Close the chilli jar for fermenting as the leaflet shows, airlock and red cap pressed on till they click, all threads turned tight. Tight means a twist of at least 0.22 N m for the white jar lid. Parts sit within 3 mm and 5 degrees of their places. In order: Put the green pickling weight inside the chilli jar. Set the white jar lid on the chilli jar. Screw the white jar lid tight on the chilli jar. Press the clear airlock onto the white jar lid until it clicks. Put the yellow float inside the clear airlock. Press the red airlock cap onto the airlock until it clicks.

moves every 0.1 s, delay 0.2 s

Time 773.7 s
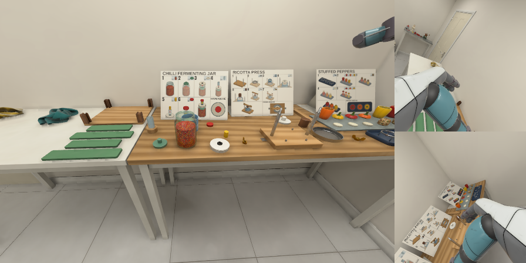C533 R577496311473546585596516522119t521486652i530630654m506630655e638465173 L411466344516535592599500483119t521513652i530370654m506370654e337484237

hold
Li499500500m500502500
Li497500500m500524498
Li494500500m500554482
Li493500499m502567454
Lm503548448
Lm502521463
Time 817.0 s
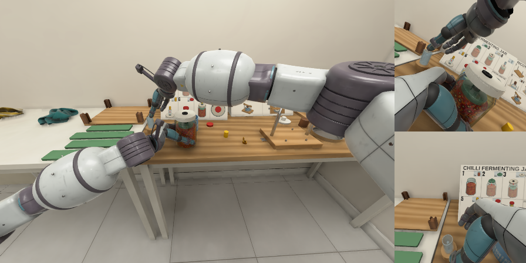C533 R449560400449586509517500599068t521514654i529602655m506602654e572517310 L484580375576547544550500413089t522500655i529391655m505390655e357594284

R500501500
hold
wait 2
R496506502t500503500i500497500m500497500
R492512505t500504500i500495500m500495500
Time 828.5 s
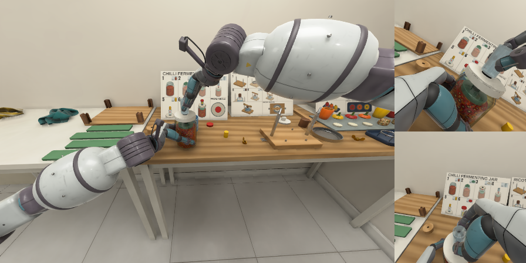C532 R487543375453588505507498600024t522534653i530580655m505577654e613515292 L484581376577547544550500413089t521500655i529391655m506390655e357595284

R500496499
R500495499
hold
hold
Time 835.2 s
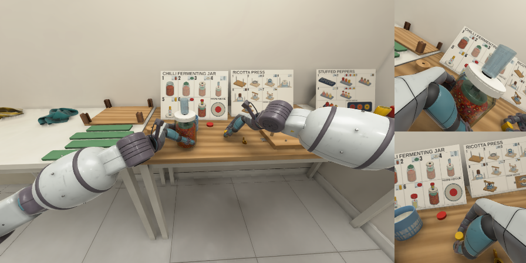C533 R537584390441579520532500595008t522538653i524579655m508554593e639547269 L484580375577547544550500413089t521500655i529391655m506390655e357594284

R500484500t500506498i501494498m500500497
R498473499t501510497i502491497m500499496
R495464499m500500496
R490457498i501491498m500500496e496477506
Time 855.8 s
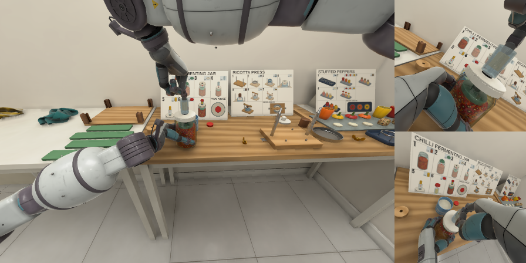C532 R478534357492599489562514577000t544596617i540636650m508550580e572484299 L484581375577547544550500413089t522500655i530391655m506390655e357594284

R499500502
R499498501
R500496501
R500491500i501500499
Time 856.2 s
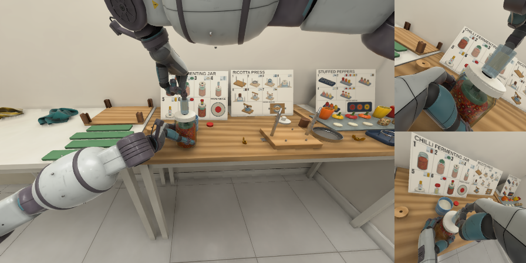C532 R478534358492599489562514577000t544596617i540635650m508550580e571484299 L484581375577547544550500413089t522500655i530391655m506390655e357594284

R500486500i500501499
R500484500
R500485500i500501500
R500491500
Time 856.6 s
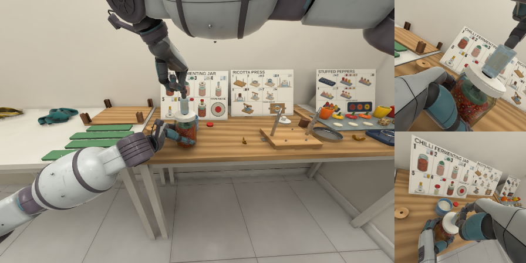C533 R478531358492599488562514577000t544596617i540635650m508550580e571482299 L484580375577547544550500413089t522500655i530391655m506390655e357594284

R500497500
hold
hold
Rt500498503i499499501
Rt498481519i494498502m500501502
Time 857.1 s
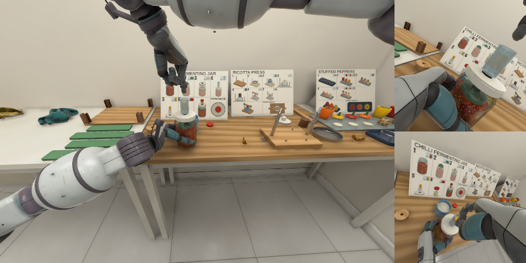C533 R478526358492599488562514577000t544596617i540636649m508550580e570481298 L484580375577547544550500413089t522500655i530391655m506390655e357594284

Rt491443537i489496502m500501506
Rt483411534i488494503m501503511
Rt484419518i488495502m501502509
Rt485442499i492496501m500502506
Rt491471494i495498500m500502503
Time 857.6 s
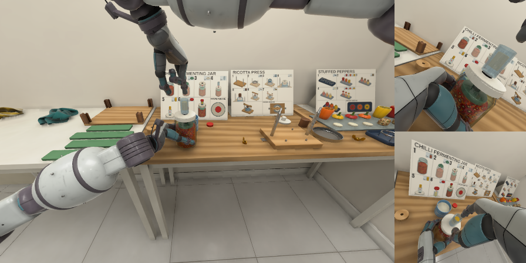C533 R478527358492599488562514577026t537546653i530633652m508551586e570481298 L484581375577547544550500413089t522500655i530391655m506390655e357594284

hold
hold
hold
hold
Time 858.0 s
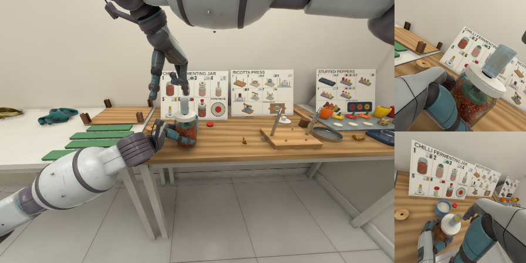C533 R478527358492599488562514577084t522488652i522629653m509554592e570481298 L484581375577547544550500413089t522500655i530391655m506390655e357594284

R504500501500506500500t500508502i500490502
R508499503499513501500t500512502i500486502
R512498505498522501500t500514501i500485501
R516498506497530501500t500512500i500488500
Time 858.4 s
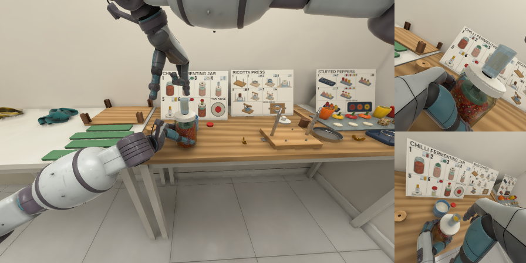C533 R479526358491599489567514573079t522490653i522624654m509554593e570481298 L484581375577547544550500413089t522500655i530391655m506390655e357594284

R520499507496537502500t500509500i500490500e487486495
R523500509497543503500t500509500i500490496e488485494
R524499510498546502500t500509499i501490491e489491497
R523502511497547502500t500510493i502490486e488493498
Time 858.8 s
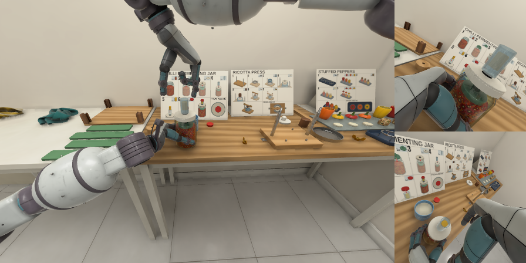C533 R486526361482598491592520533056t522505654i522607654m509554593e567478297 L484580375577547544550500413089t522500655i530391655m506390655e357594284

R522503512498547503500t501510487i501495491e491494498
R522505513499547502500t502510483i501496492e495499500
R523507515499547502500t501505489i501497493e499506504
R522510517499547502500t500503495i500500499e502511507 Lt503469501i498523499
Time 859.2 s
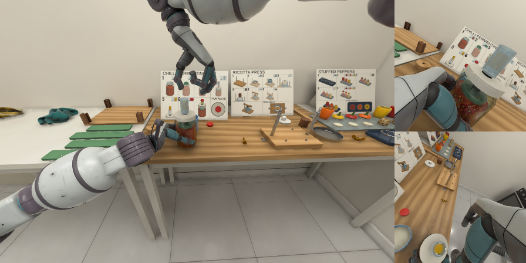C532 R495527366475597504590524464036t523519644i523595641m509554593e563475296 L484580375577547544550500413089t522500655i530391655m506390655e357594284

R522513518499547501500t500504498i500497500m500500499e504515509
R521514520498547500500t500500499i500500499m500500501e504516508
R520516522498547500500t500500501i500498499m500501500e504519510
R519518524498547500500t501504500i501496498m500500497e506523511
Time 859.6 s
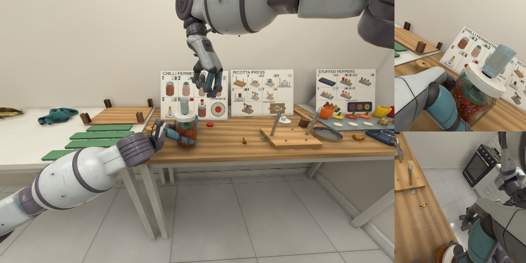C533 R505531374482597518544525413029t523524636i524592638m509554592e564479298 L484580375577547544550500413089t522500655i529391655m506390655e357594284

R518519526497547501500t501509498i501491497e506523511
R516519528497547501500t501507498i501493497m500500496
R513520529496547501500t500496498i499505500m500500503
R511521529496546502500i499508501
